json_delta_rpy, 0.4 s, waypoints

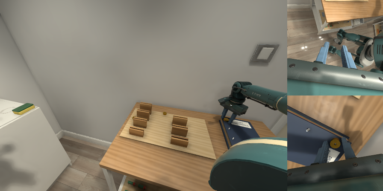R 306 -719 836, -1 0 -100, 99 -15 -1, 35. L 399 208 1132, -6 -56 -83, -91 -32 27, 32. Base. Head -28 30. Camera 109 -43 1282, 76 -41 -50, -48 -88 0

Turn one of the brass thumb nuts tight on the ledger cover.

{"right": {"rotation": {"roll": 0.0, "pitch": 0.2, "yaw": 18.5}, "grip": 0.00}, "left": {"position": {"x": 0.2, "y": -0.1, "z": 0.5}, "rotation": {"roll": 0.1, "pitch": 0.3, "yaw": 0.0}}, "head": {"pan": 0.6, "tilt": 0.1}}
